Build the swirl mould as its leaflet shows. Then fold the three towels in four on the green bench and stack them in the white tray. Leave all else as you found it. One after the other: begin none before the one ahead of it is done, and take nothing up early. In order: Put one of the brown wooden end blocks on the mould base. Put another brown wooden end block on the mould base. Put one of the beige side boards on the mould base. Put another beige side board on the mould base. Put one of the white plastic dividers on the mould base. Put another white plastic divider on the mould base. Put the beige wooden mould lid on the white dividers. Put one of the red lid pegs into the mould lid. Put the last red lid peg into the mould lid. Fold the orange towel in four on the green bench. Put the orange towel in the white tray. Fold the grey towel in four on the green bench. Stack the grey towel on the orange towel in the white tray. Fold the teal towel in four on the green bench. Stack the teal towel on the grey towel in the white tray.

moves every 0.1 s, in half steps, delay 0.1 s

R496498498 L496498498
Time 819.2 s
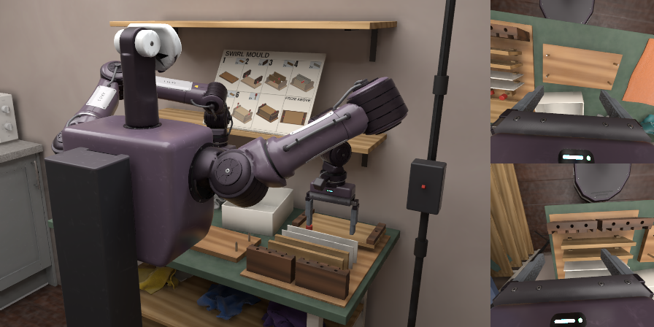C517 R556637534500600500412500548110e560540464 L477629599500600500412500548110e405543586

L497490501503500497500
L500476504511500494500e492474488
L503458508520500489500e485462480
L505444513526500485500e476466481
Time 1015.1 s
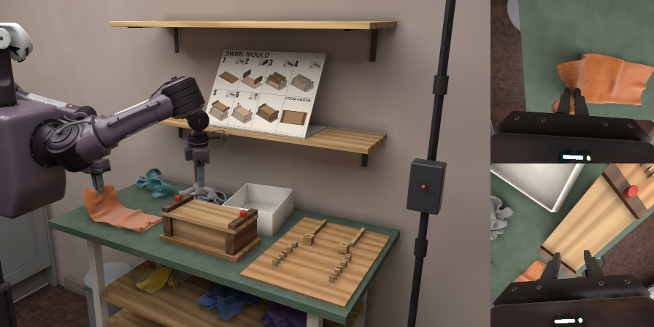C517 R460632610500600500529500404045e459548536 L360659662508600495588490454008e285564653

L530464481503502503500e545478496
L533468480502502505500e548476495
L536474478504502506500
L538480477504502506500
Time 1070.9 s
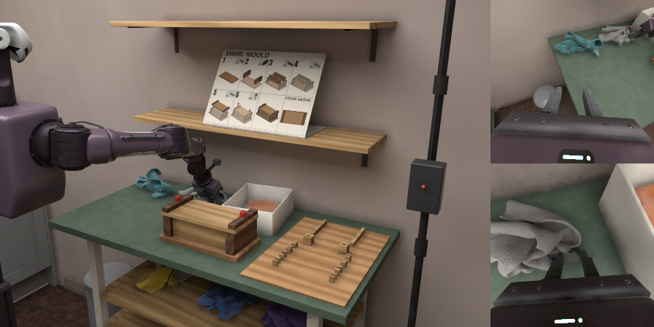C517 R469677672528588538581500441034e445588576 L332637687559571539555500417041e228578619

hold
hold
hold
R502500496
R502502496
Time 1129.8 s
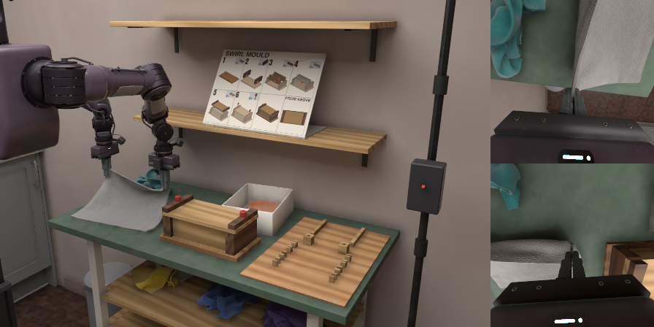C517 R424653655500600500588500452003e429545589 L357655699500600500453500412003e310547652

hold
hold
hold
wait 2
L496498494
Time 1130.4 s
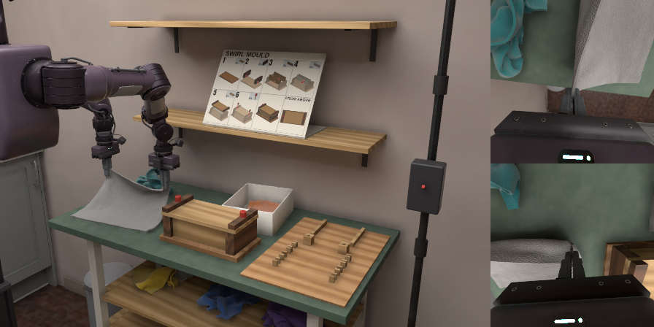C517 R424653655500600500588500452003e429545589 L357656700500600500453500412003e311547652

hold
hold
hold
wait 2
R500492491501498498500 L493496486
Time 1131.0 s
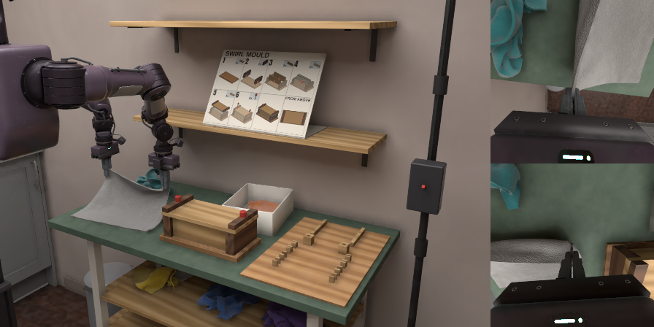C517 R424653655500600500588500452003e429545589 L357656700500600500453500412003e311547652

R496486485503498497500 L487492475503498499500
R491482481503498497500 L480490465505498498500
R489484475503498497500 L479490458505498498500
R490488474505498498500 L478492455505498498500
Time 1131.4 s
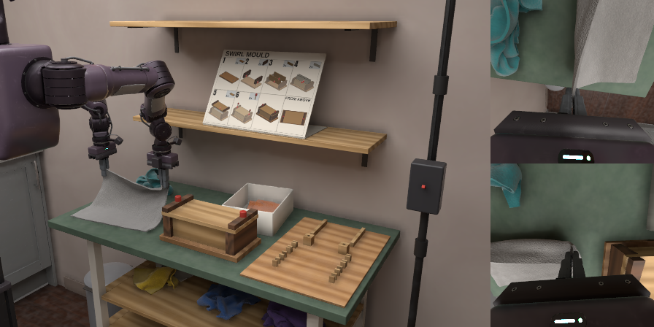C517 R423651653501600502588500453003e433543587 L355655696501600502453502412003e303544654

R491492472507498499500 L480496456505498498500
R491502470508496497500 L482500457509496495500
R489508469511496494500 L483504455511496494500
R488512467512496492500 L483508455514496493500
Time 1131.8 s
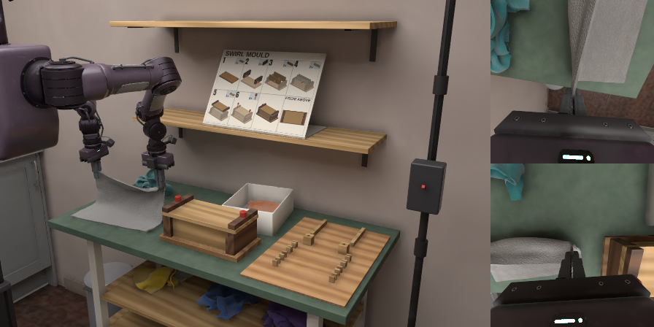C517 R420650648503600507589500455003e439540583 L350654686503600507455508411003e292541655

R487514466514496493500 L482512457515496491500
R487518466513496495500 L482514457515498491500
R487522466513498495500 L485516460516498494500
R487526466514498493500 L487520464516498494500e476520496
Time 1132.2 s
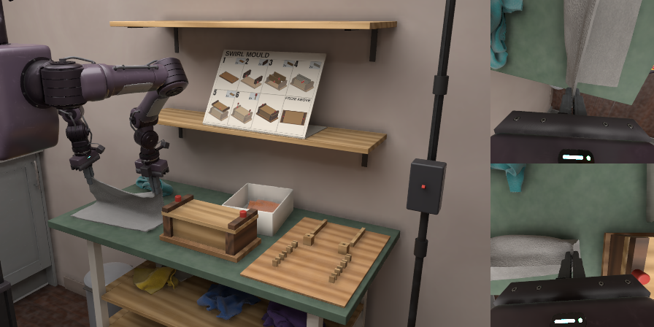C517 R418653642508598516590500457003e444541578 L347656678508598517458519411003e282542654

R487530466514498493500 L487524464517498492500e469536491
R486532468513498495500e508530486 L487528466517498492500
R486534468514498493500e511542481 L488528468515498491500
R487534470514498493500e508540482 L489528471515500491500e482532490
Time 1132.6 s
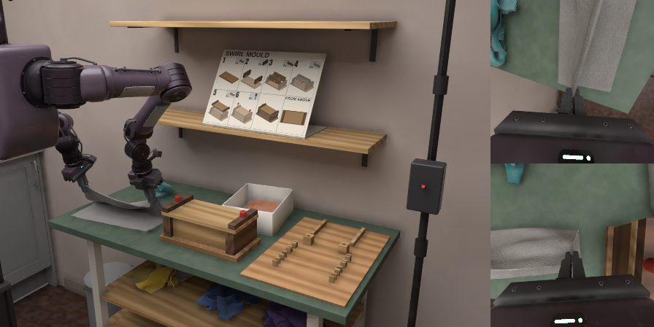C517 R415660634513595527591500458003e447545574 L343662669513594530461533414003e275548652

R489534471513498495500e508538482 L487528470516500494500e480538487
R490536474513496495500e508544477 L487530470516498494500e487534490
R492536474513496495500e507546475 L489530475517498492500e490534489
R492534479511498496500e504542476 L493526477514498493500e490534489
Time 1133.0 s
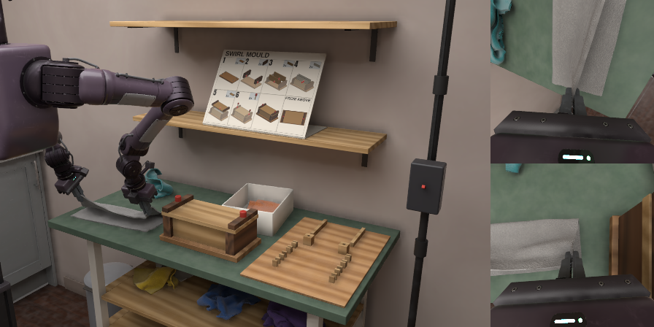C517 R412668628517591537591499460003e449554569 L341669663518590541463545418003e271555650

R495530482509498495500e500532485 L493522482511498494500e498526490
R496522485508500497500e498522490 L493518486509500495500
R496514489505500498500e499516493 L494512489506500496500
R498506495 L498504495
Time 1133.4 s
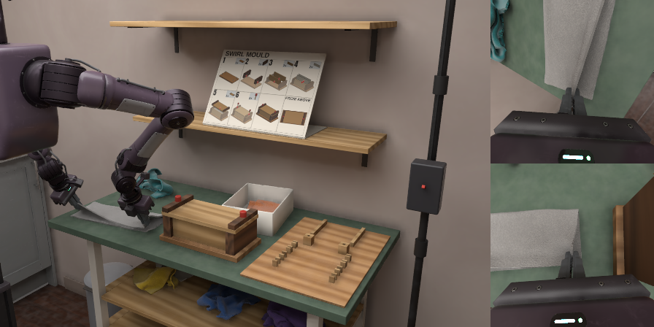C517 R410675624519588543592499460003e450561565 L339675659521585549466553422003e270560648

R499502497502498501500
L501498498502500501500
hold
hold
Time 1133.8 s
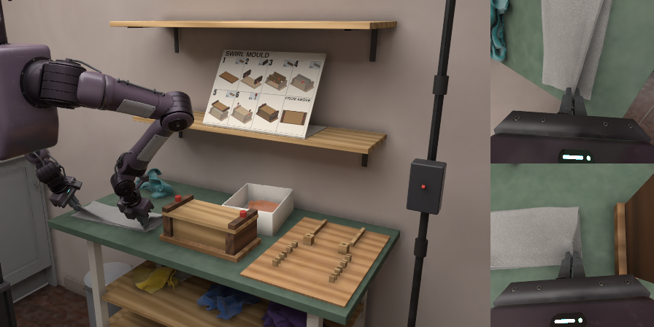C517 R410676624519587545592500461003e450562565 L339675659521584550467554423003e270561648

hold
hold
L500500500
R498498499
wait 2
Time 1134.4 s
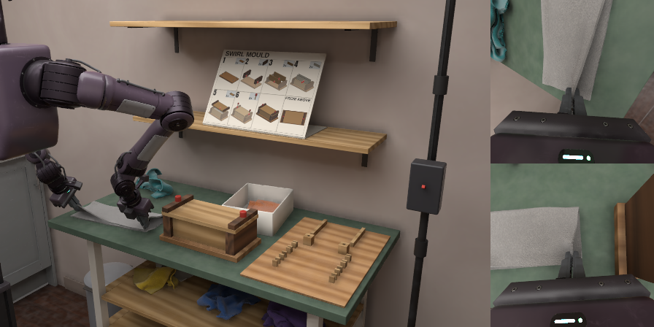C517 R410676624519587545592500461003e450562565 L339676659521584550467554423003e271561648

hold
R502498496500500500510 L501498498500500500510
R503498497500500500515 L501498498500500500513
R503498497
R504498495500500500523 L498498499501500498521
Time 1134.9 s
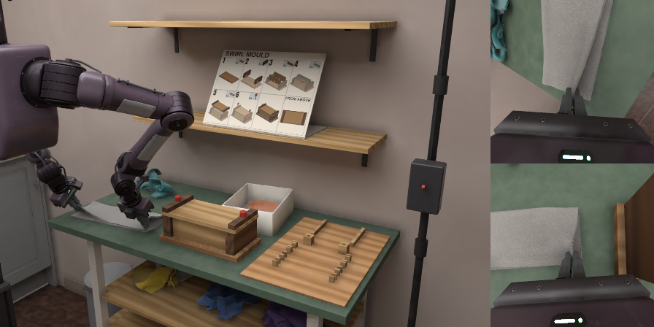C517 R410676624519587545592500461003e450562564 L339676659521584550467554423003e271561648

R504498495
R504496495500500500511e506506487 L498496495500500500514
R500482489 L494492484
R499462487 L487484475
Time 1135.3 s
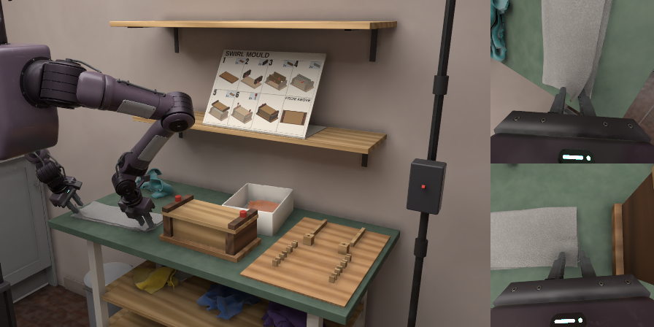C517 R411675623519588544592500460027e451563563 L338675659521584550467554423024e270560648

R501442487497502501500 L484474467498498499500
R506430487492504503505 L482468466496494498504
R510426493489506506500 L489468480490484493500
R514426497483506508500 L498470495484476491500
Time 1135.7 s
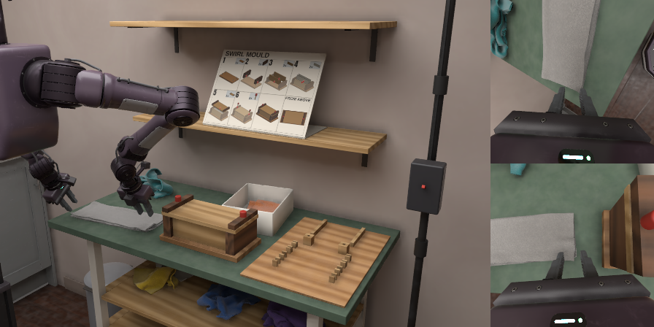C517 R412662620518589541591500459032e455558558 L335669652521585548471553420028e266558647

R520426500481508509500 L504472502480472491500
R526428500481510509505e507456503 L507472505480472491505
R535436496481508509500 L507474505482472492500
R547442492481504509503 L507478505482472492500
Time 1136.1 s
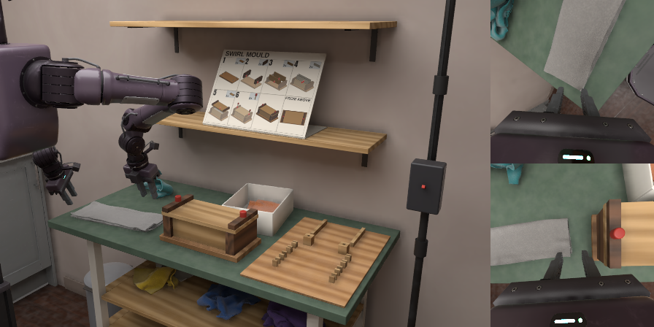C517 R417646621514595527589500454037e458549556 L336663653518590540492541409033e260557645

R558454486483502508500 L507484505480472491500
R565464481489502506500 L507488505482472492503
R569472478489500506500 L506494507483470495500
R571476477489500506503 L506498507485468495500
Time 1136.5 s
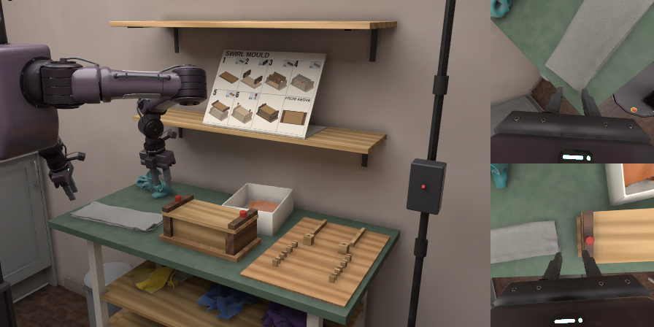C517 R430636618509598516588500452040e461542549 L337660655516594530515527405036e259557645

R571482477491500505500 L506500507486468498500
R570488476492500503500 L503502508486468498500
R565492476492500503500 L505502509486468498500
R555494478494500504500 L506502507486468498504
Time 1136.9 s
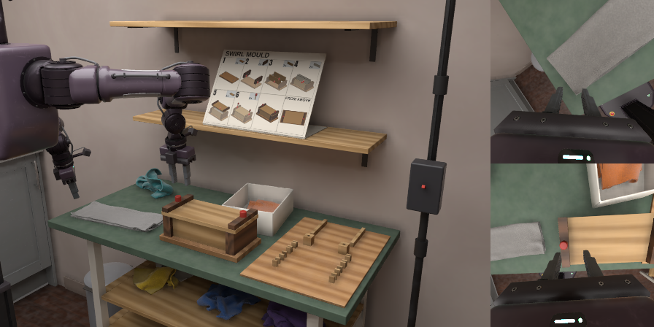C517 R445633614506599510588500452043e464540541 L339660657512597523537517409036e263558646

R540496485497500503500e503492493 L505502509486468498500
R527498488 L505504509488470497505
R511498494498500499500 L504504511488470497500
R502498496 L505506509486468498500
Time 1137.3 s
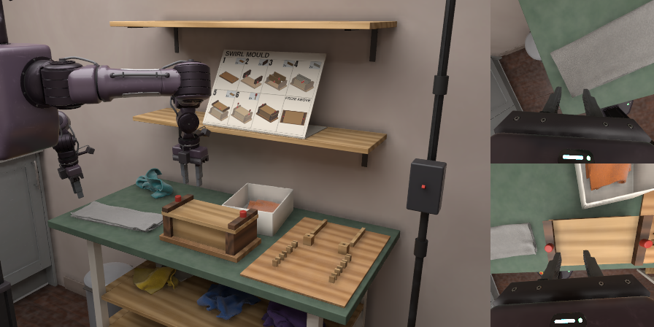C517 R455633610503600507588500452043e465538537 L340662659509599514561506421041e266560647

L507508510486468498500
L506510511486468498500
L506510511486468498500
L507512510486470496503
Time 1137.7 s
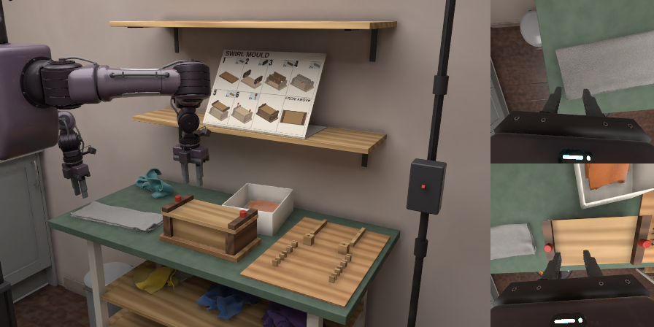C517 R455633610503600506588500452043e464538537 L342664662508600505579497438041e269562647

L507512510488472497500
L505512509490476498500
L504510506492482499500
L503508503494488499500
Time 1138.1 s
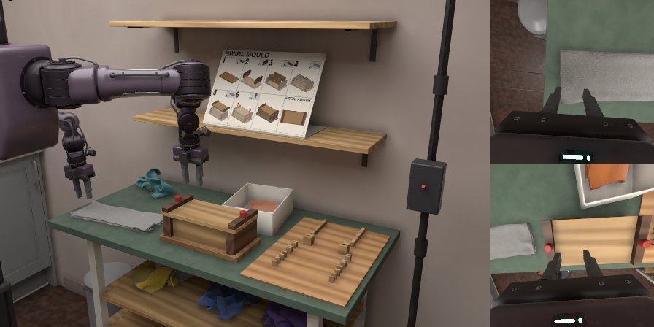C517 R455633610503600506588500452043e464538537 L344667665509600497589490456044e272565647

L500502500498494499500
L498500499
hold
L498498499500500500500
hold
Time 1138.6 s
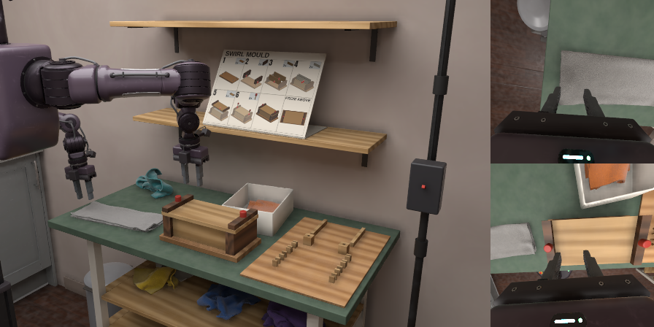C517 R455633610503600506588500452043e464538537 L344668665510599496591489460044e273566647

hold
hold
L496508498
L494518499499500497496
L492526499
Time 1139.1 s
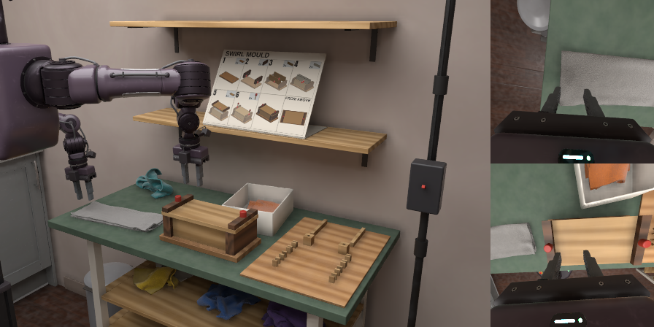C517 R455633610503600506588500452043e464538537 L344669665510599496591489460044e273566647

L491532500499500497494
L491534500498500495500
L492534499
L494524499
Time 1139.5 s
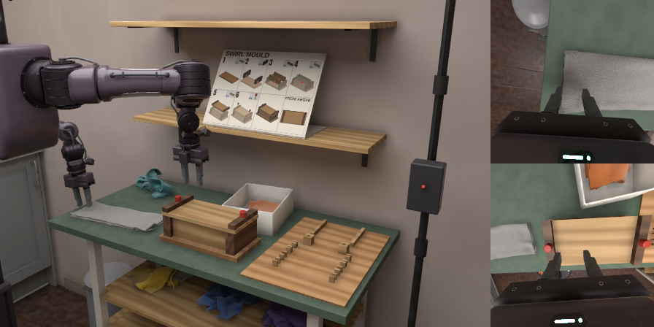C517 R455633610503600506588500452043e464538537 L342675665512599494591486460038e273569646

L495514498501500498500
L496504498
L498500499
hold
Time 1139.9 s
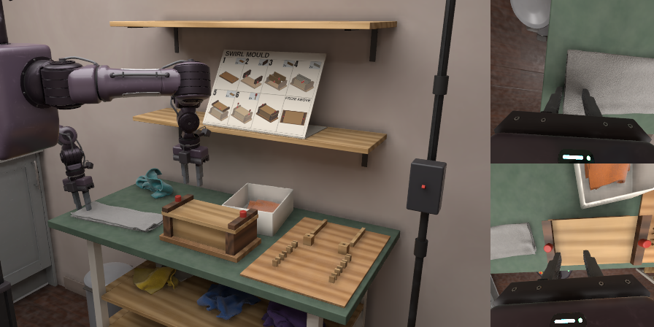C517 R455633610503600506588500452043e464538537 L341679666513599494591485460038e273570645

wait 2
L498500499498500499500
L498502499
L499502497500500500497
L499502497500500500505
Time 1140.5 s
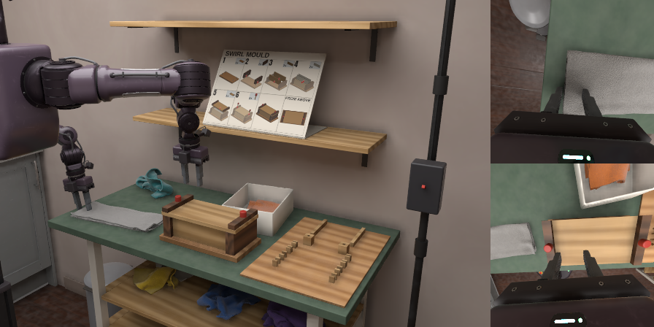C517 R455633610503600506588500452043e464538537 L342680666514599494591485461038e274571645

L499502497
L499502497501500498490
L502502496499500497500
L502502496499500497497
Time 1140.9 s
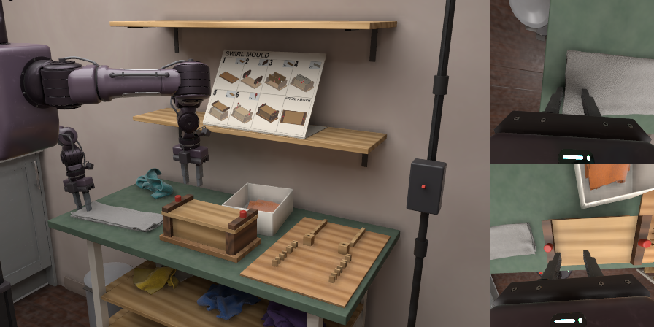C517 R455633610503600506588500452043e464538537 L342680666514599494591484461029e274571645

L502502496499500497500
L502502496497500497496
L502502495498500495500
L502502496498500495496
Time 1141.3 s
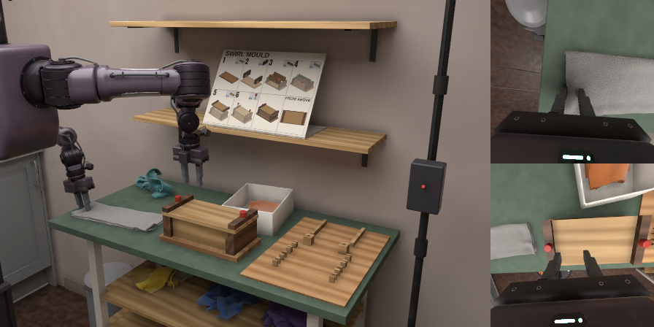C517 R455633610503600506588500452043e464538537 L343680665516598492590482461022e274571645

L504502495496500494500
L502502495496500494496
L504504495497500492500
L502504496497500492496
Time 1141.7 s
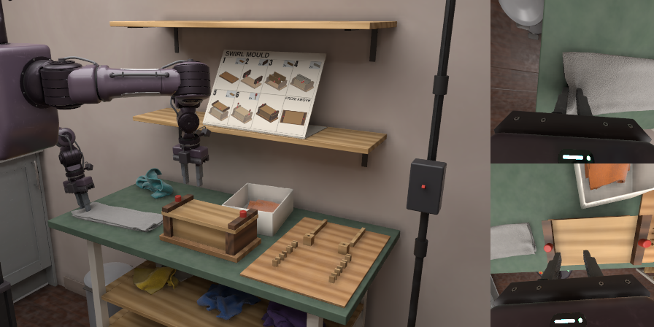C517 R455633610503600506588500452043e464538537 L343680665520597491590478461015e272571644

L502502495499500493500
L502502496500500496496
L504502495
L502502495498500499496
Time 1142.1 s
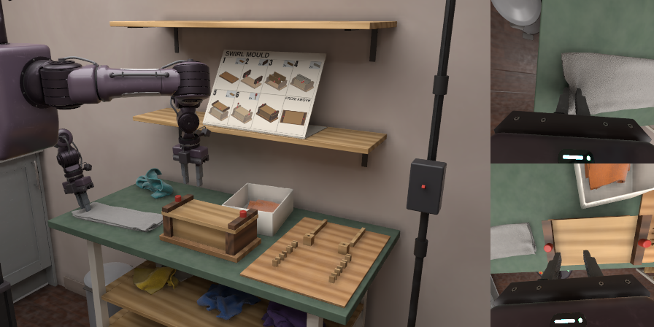C517 R455633610503600506588500452043e464538537 L344680665525596489588473462011e271571644

hold
L502502496500500500495
L502502496500500500495
hold
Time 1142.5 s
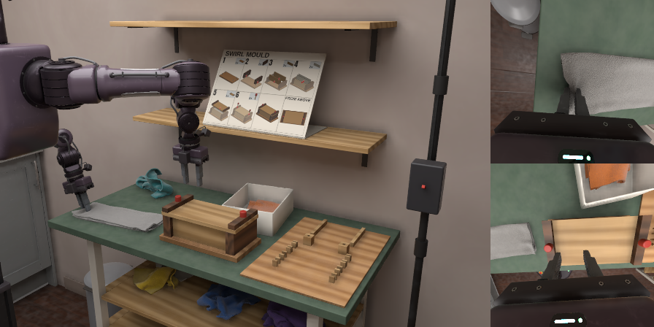C517 R455633610503600506588500452043e464538537 L344680665526596489588472462009e271572644

hold
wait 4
L505490493501500503500
L510476491502500505500
L515462491503500508500
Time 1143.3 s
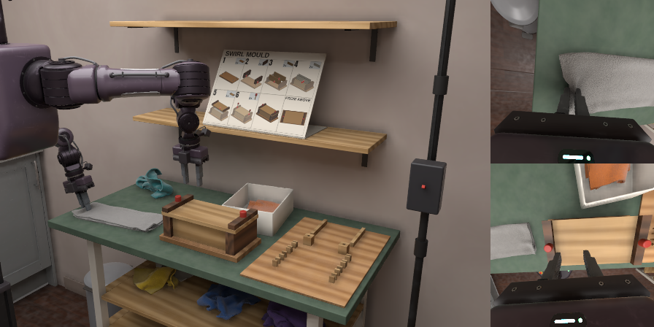C517 R455633610504600506588500452043e464538537 L345680664525596489588472462009e271571644

L518452488505500509500
L521450487505500509500
L523452486503500508500
L529454484501500507500
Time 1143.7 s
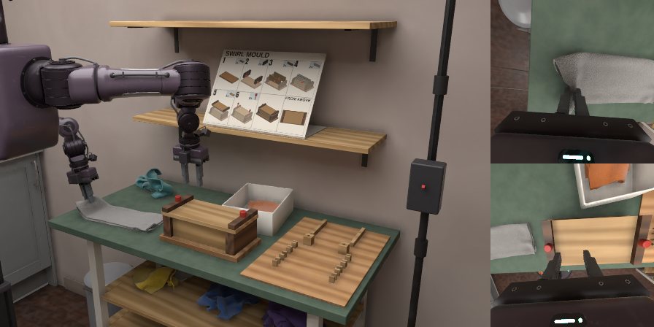C517 R455633610503600506588500452043e464538537 L350669662519598492590480461009e272568646

L531454485502500505500
L531458483502500505500
L531460483502500505500
L534458482504502506500
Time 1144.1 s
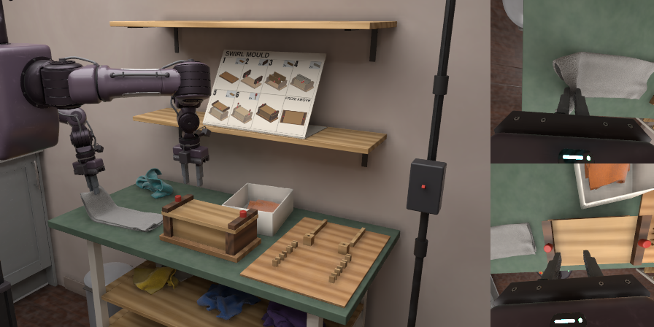C517 R455633610503600506588500452043e465538537 L357659659515599493591484461009e277566648

L534458482504500506500
L535460480502500505500
L537464481502500505500e552478512
L539470480502500505500e562464514
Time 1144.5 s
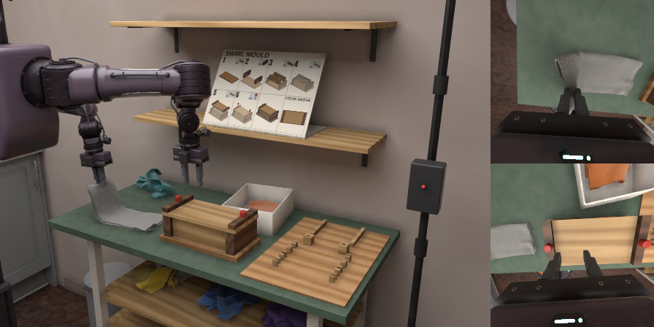C517 R455633610503600506588500452043e464538537 L365650655511599496591488460009e285564650

L542474479502500505500e565462511
L545482478502502505500e566476503
R496498498 L546488474502502505500e564482498
L546492474502502505500e566482494
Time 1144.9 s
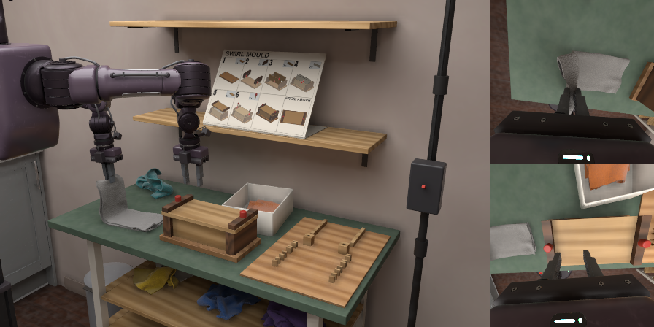C517 R455633610503600506588500452043e464538537 L375646650507600497591493460009e298557652

L547494477e563486491
L547498477501502503500
L546504474
L544514475502502501500
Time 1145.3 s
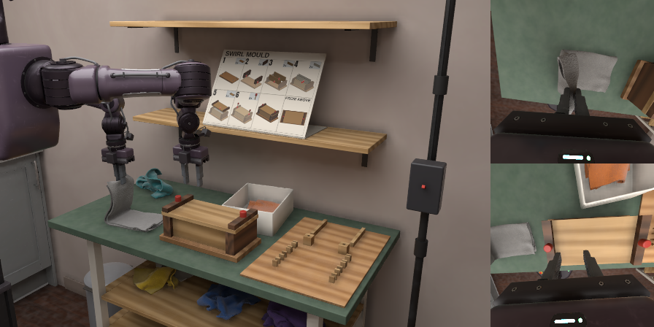C517 R455633610503600506588500452043e464538537 L387645645504600498591496459009e312554650

L540524478
L537528481502502501500
L537530481
L535534480500502500500
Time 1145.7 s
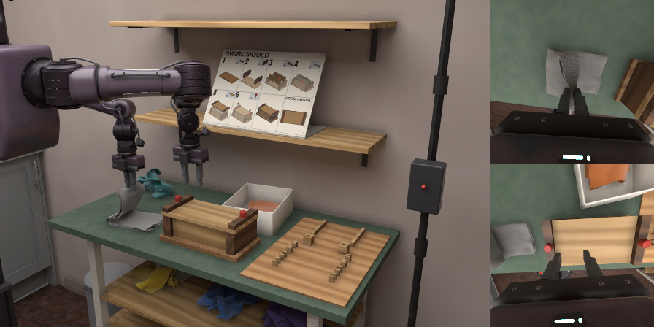C517 R455633610503600506588500452043e464538537 L395650641503600498591497458009e323557645

L534536482500502500500
L531536483
L529538484502502501500
L528540486
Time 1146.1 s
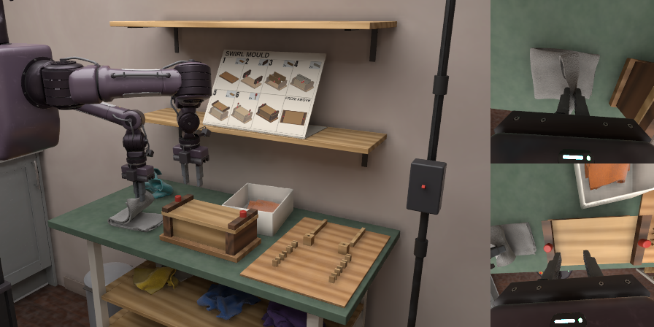C517 R455633610503600506588500452043e464538537 L404660637502600498590497457009e333561638

L523542486501502498500
L518540488
L513536490
L510526493
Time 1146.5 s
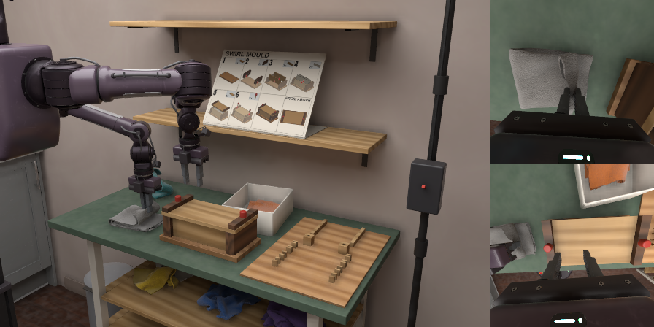C517 R455633610503600506588500452043e464538537 L410669635503600499590497456009e341566629

L504516495
L499508497
hold
hold
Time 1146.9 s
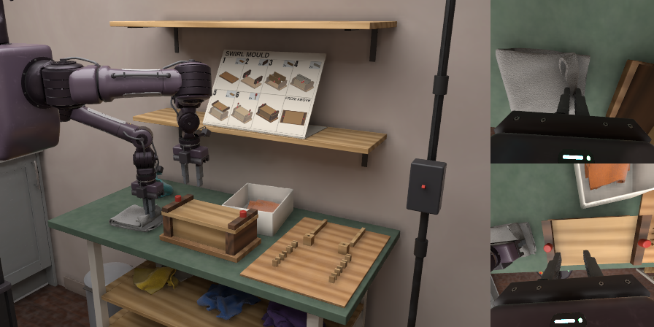C517 R455633610503600506588500452043e464538537 L412673634503600499590497456009e345568623

L495496498
hold
hold
L493496497
L490496498
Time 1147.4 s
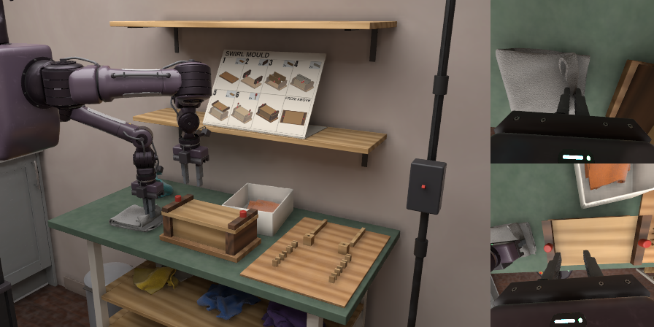C517 R455633610503600506588500452043e464538537 L412673634503600499589497455009e345568623

L490496498
hold
hold
hold
L497498497498500499510
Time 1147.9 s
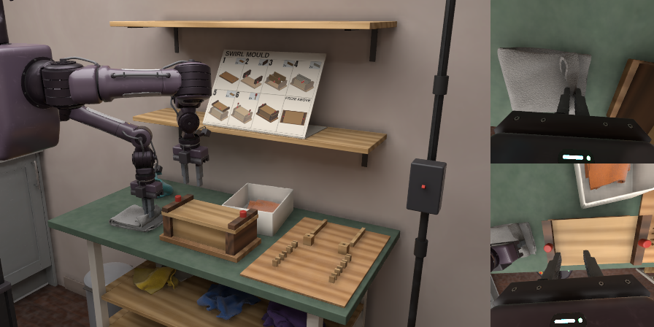C517 R455633610503600506588500452043e464538537 L411673634503600499590497456009e344568624

L500498496497500497516
L502498496498500495500
L502498496498500495522
L503498493
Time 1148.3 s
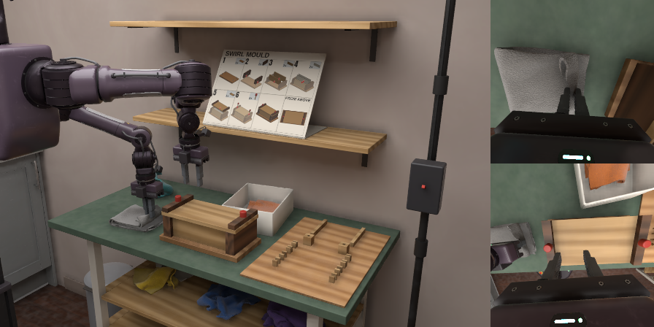C517 R455633610503600506588500452043e464538537 L412673634505600497590494456016e343569625

L505496493497500497506
L506496492498500495500
L505496493498500495500
L508488492498500495500
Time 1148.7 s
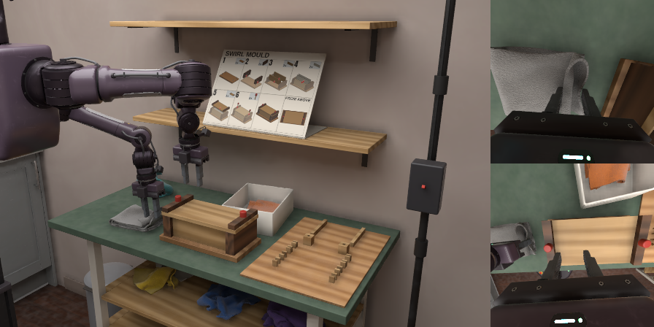C517 R455633610503600506588500452043e464538537 L414673633508600496589491456036e343569625

L508480492498500495500
L505470493
L500462496499500497500
L496460498
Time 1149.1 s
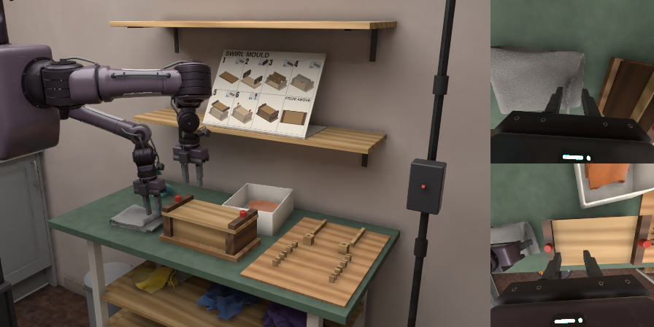C517 R455633610503600506588500452043e464538537 L417669631511599494589487456036e342567627

L491460500
L487460501
L482462505499500502500
L480468506
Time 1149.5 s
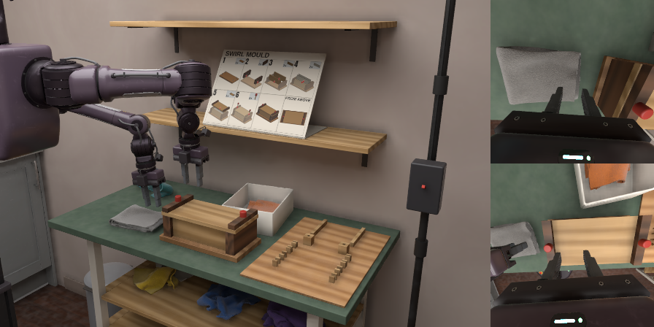C517 R455633610503600506588500452043e464538537 L416660632512599494589487456036e338564633

L481472505
L482480505502500501500
L486488503
L491492500
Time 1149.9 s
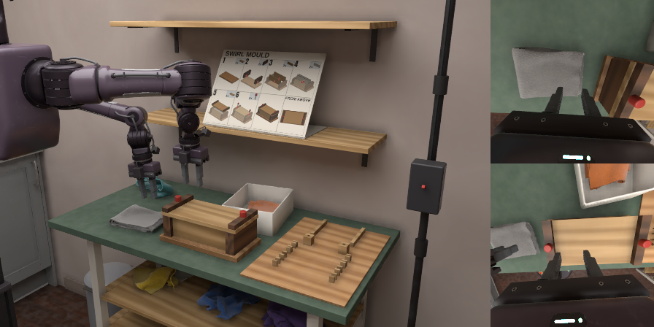C517 R455633610503600506588500452043e464538537 L413654633511599494589488456036e335561637

hold
hold
hold
hold
hold
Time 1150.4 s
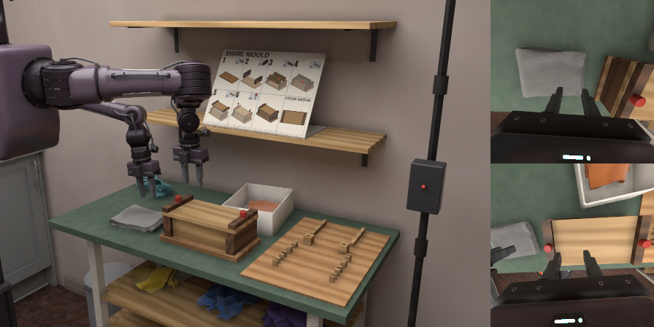C517 R455633610503600506588500452043e464538537 L412654633511599495589488456036e334560638

L498500499
hold
L496500498
hold
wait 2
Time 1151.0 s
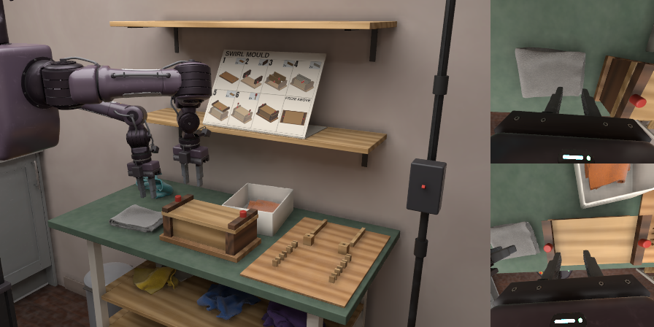C517 R455633610503600506588500452043e464538537 L412654634511599495589488456036e334561637

hold
Re500504504 L496496498e503508497
R498496499e499510502 Le503512499
Re499514502 Le504512502
Re499516502 Le503514503
